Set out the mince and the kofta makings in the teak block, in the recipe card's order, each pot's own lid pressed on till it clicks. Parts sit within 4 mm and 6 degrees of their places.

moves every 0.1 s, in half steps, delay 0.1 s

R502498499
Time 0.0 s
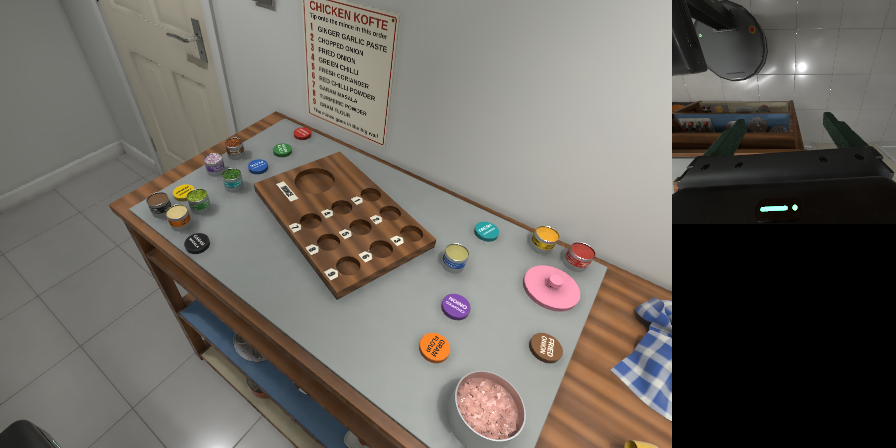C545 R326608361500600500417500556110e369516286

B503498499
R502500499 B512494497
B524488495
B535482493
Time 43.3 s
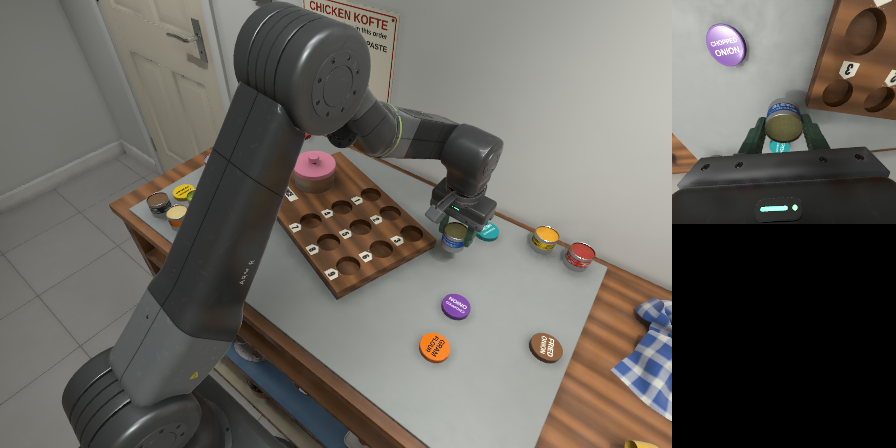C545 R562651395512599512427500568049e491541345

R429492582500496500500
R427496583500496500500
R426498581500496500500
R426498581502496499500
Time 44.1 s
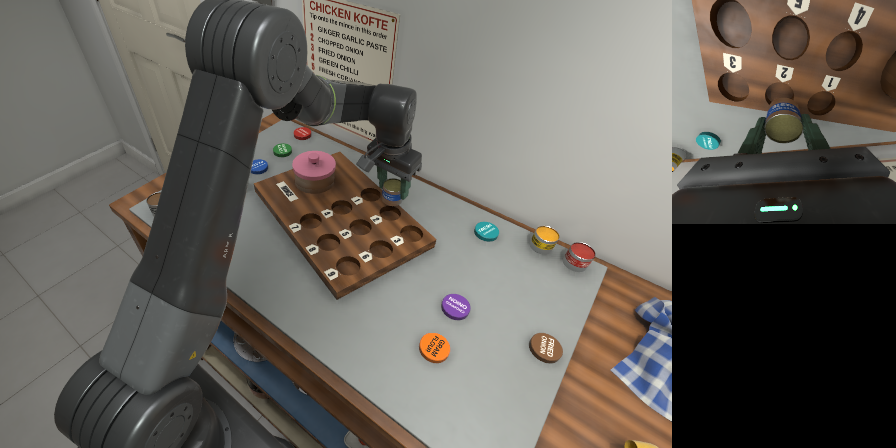C545 R532651430511599513423500564049e476545361

R447512558502498499500
R464514538502498499500
R483508516
hold
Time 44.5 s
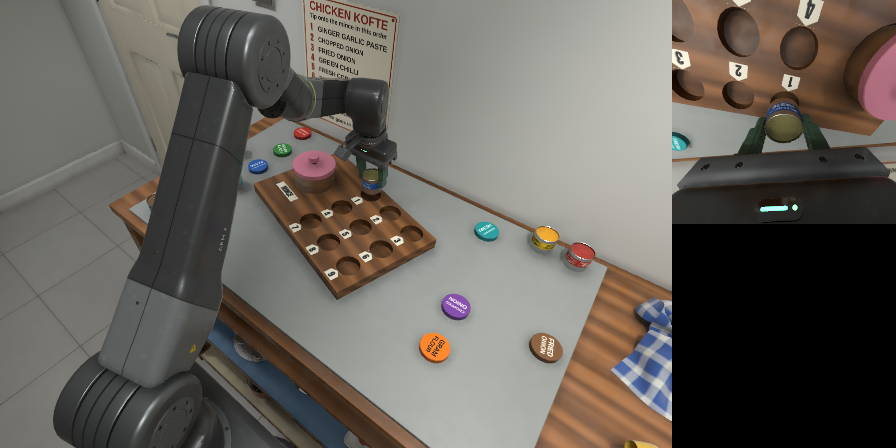C545 R524654440511598513423500563049e472548366

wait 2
R499498498
hold
R499506498
R501518497
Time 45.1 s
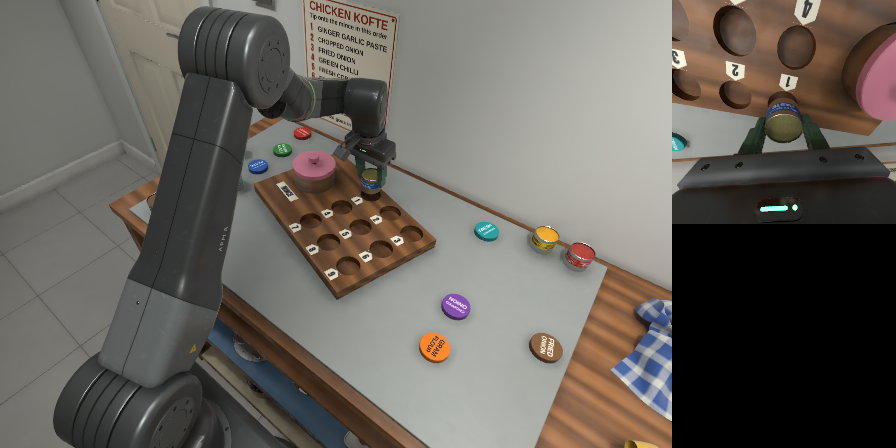C545 R524655440511598514423500563049e472548366

R503528497
R500530496
R500528496
R499524498
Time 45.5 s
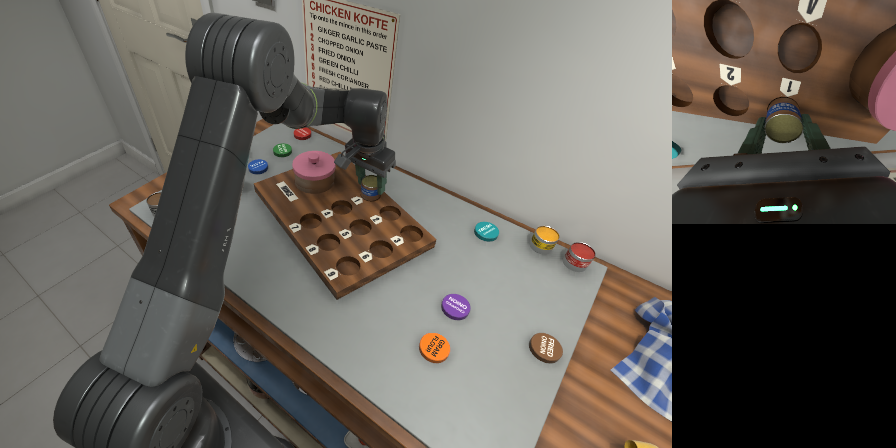C545 R524661440511598514423500563049e473551368

R499518498500500500514
hold
hold
hold
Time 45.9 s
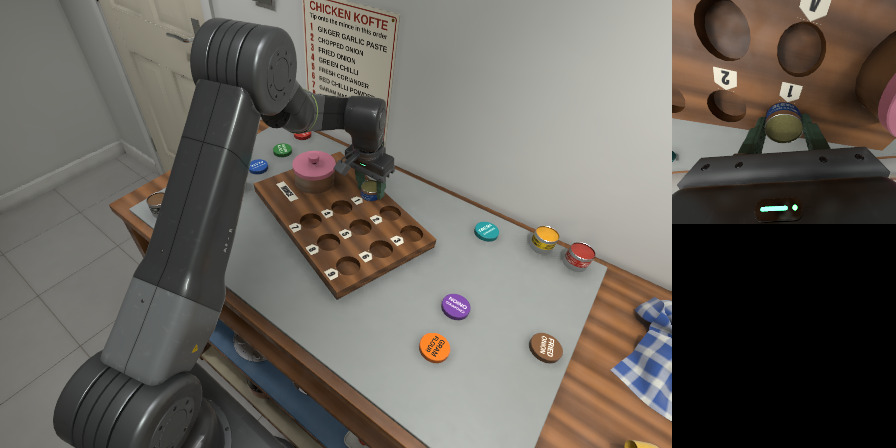C545 R524663440511598513423500563049e474552369

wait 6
R501498497
hold
hold
hold
R501480497
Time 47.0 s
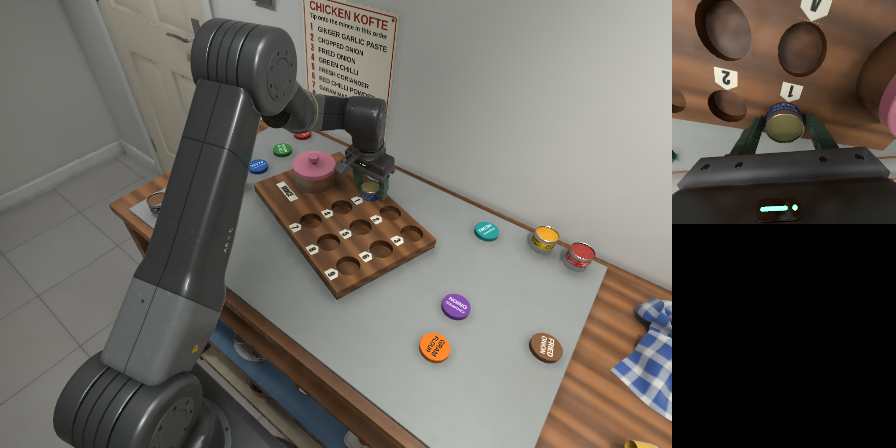C545 R524663440511598513423500563063e474552369

R499458498
R490430502500498500500
R475414509500496500511
R452418519500492500500
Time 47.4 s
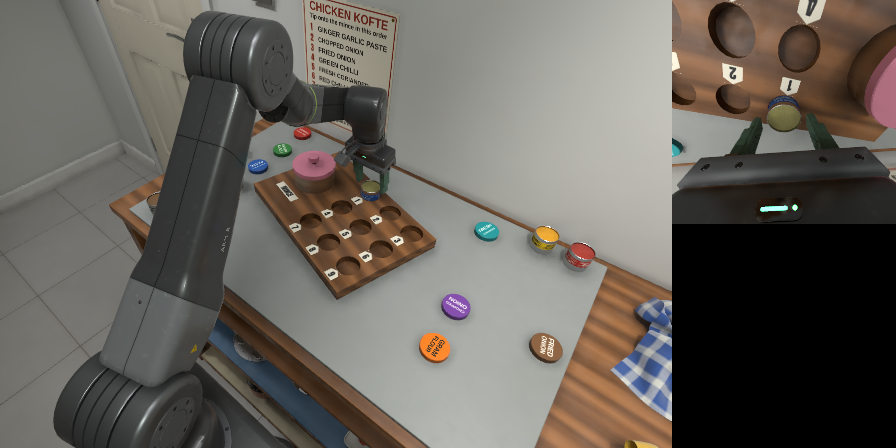C545 R522650441511598514422500562063e471547365

R428436530500488500500
R412458539500484500500
R407474541500482500500
R403488543500482500500
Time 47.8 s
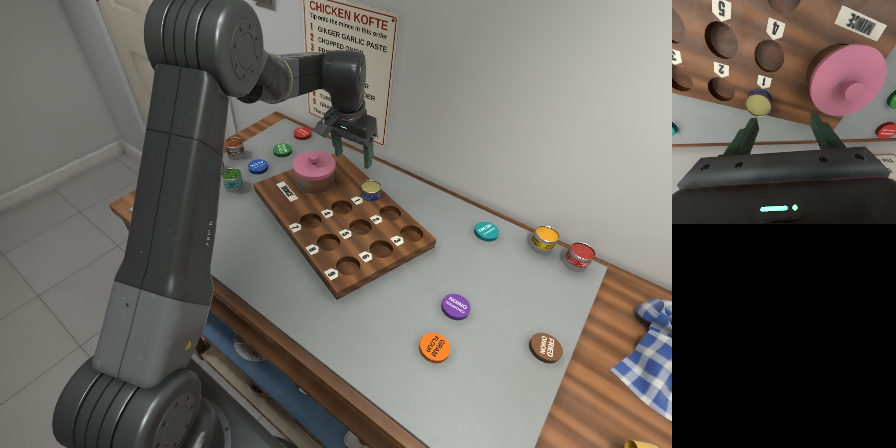C545 R507641448510598514416500555074e461543365

R402496541500482500500
R402500541501482502500
R402500541501482502500
R402500541500482500500
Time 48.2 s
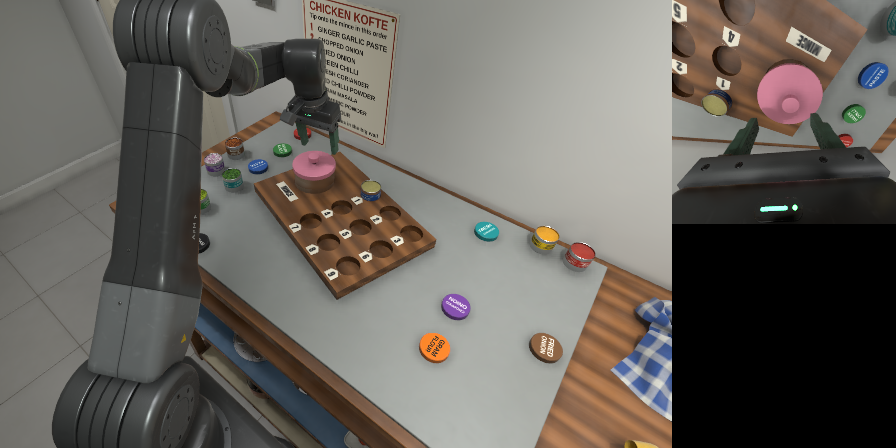C545 R486640457508598516410500543074e452545369

R403502543500482500500
R402506541501484502500
R404516540501484502500
R408528539500484500500
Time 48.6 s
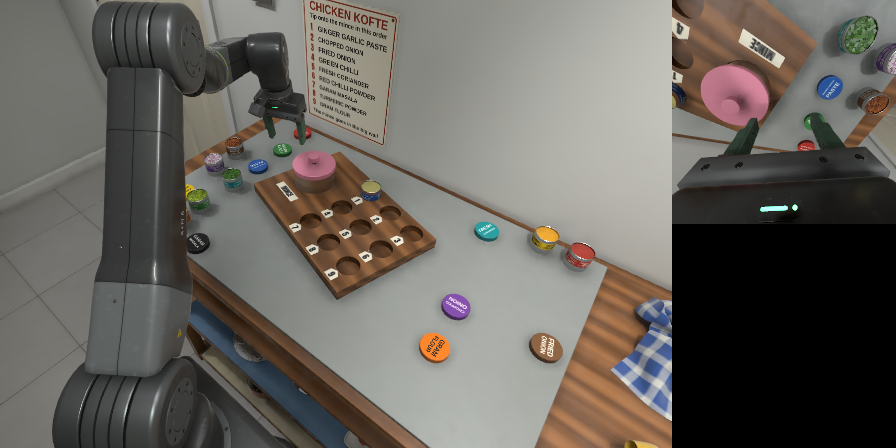C545 R465642467506599516405500531074e443550374

R415544535500484500500
R433564527501488502500
R453576518503492501500
R474568510503494501500
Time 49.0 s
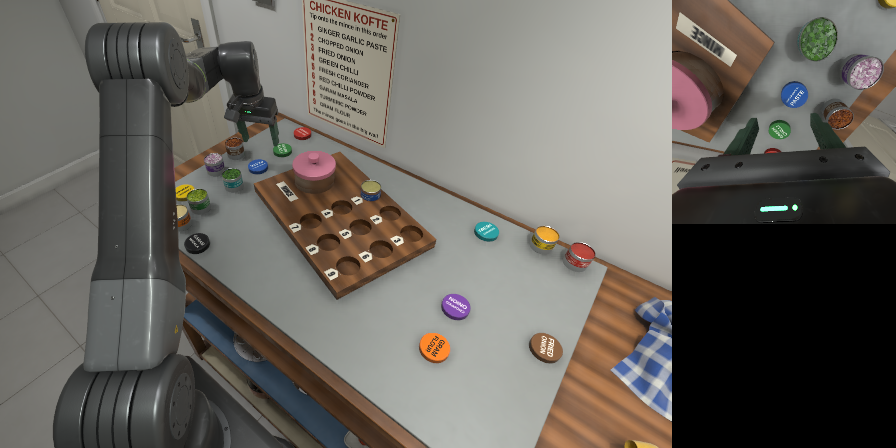C545 R448655475504599516402500521074e436559381

R488550503
R497524499
R501506497
hold
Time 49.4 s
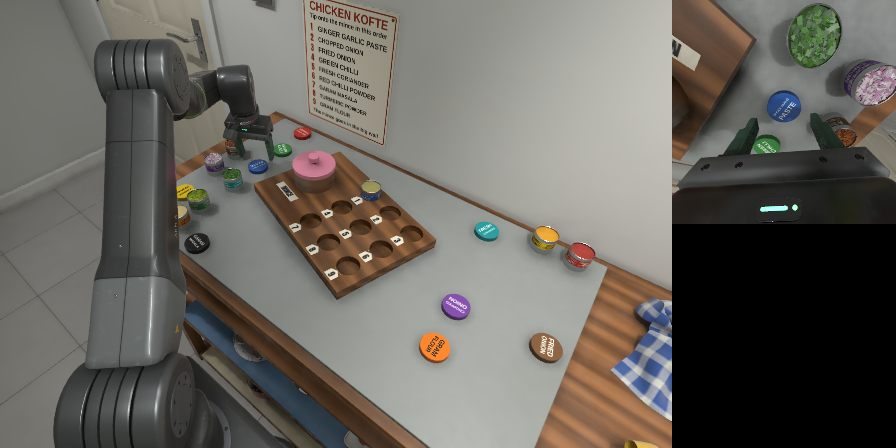C545 R447662476503598517402500520074e435562383

hold
R498514496
R498530495
R498536495
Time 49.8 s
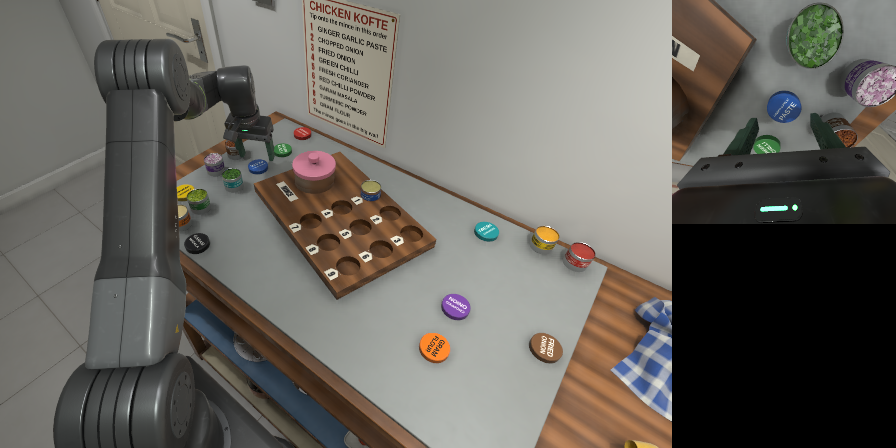C545 R446666475503598517402500520074e435564384

R500530496500500500469
R501520497
R501510497
hold
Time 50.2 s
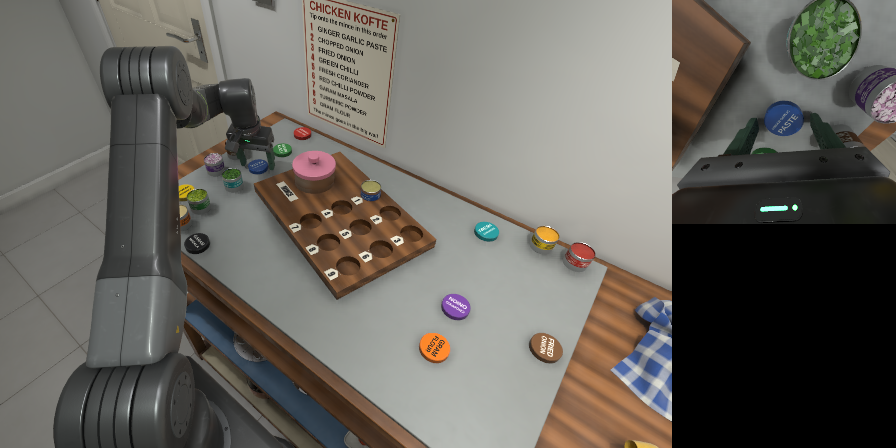C545 R446671475503599517402500520074e434566385

hold
hold
hold
R499492498
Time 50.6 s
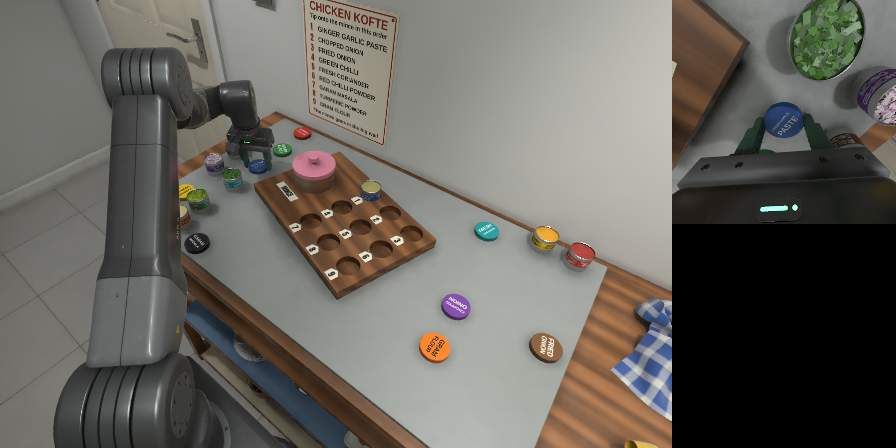C545 R446671475503599517402500520055e434566385

R499486498
R498476496
R500468496
R501462497
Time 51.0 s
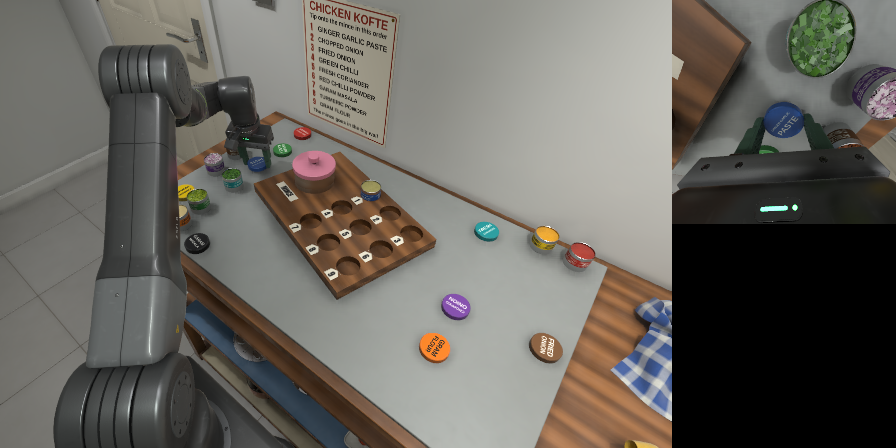C545 R446666475503598517402500520055e434564384

R502464499
R501478497
hold
R499496498
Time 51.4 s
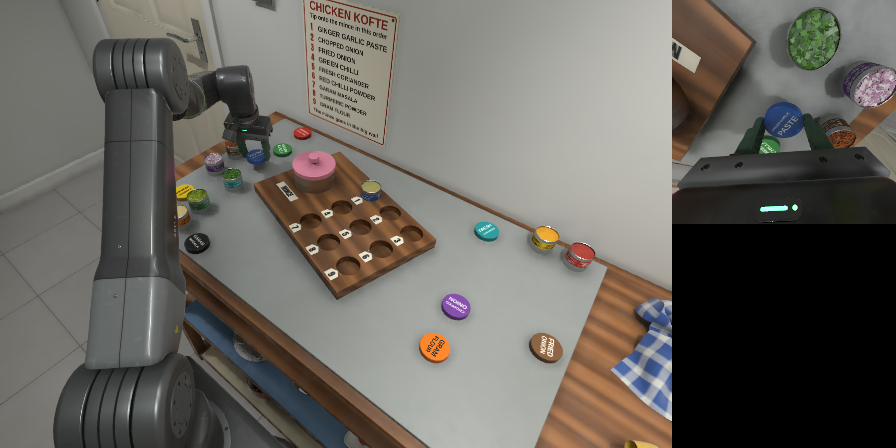C545 R446662475503599517402500520055e435562383

hold
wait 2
R503478497
R508454494
R522428486500502500500
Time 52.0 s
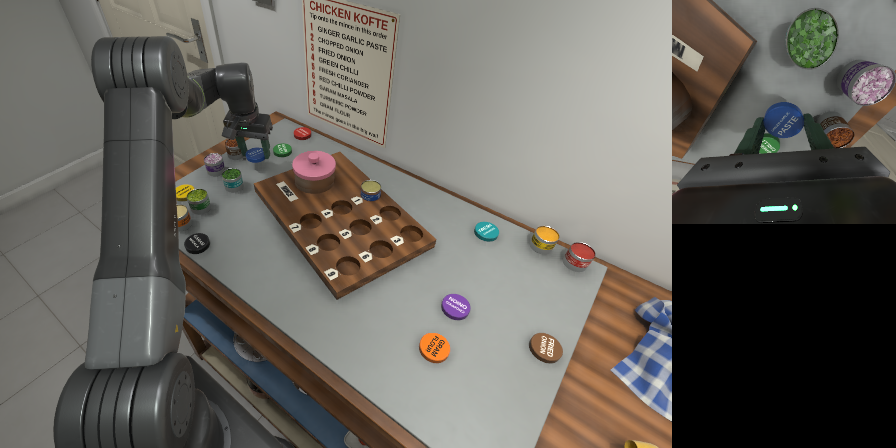C545 R447658475503598517402500520055e435560381

R540418478
R563422470500502500500
R581440462500504500500
R592460457500506500500
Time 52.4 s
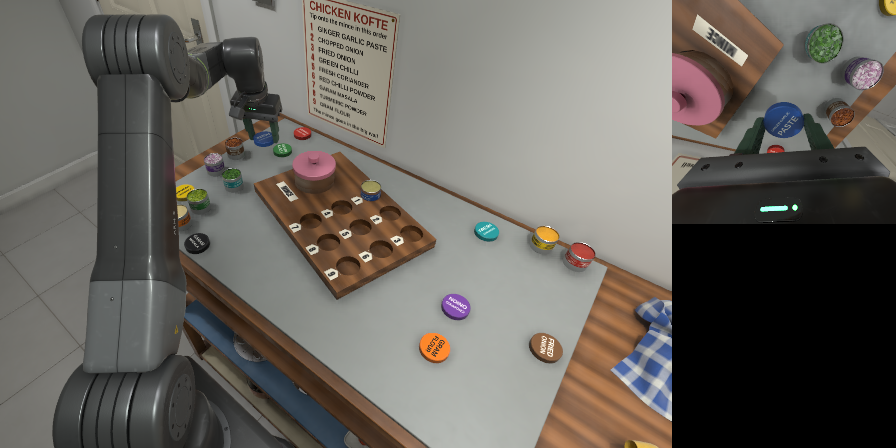C545 R462641468504598517403500522055e441550374

R598474454499506498500
R600484454499504498500
R600490454500504500500
R602494453500506500500
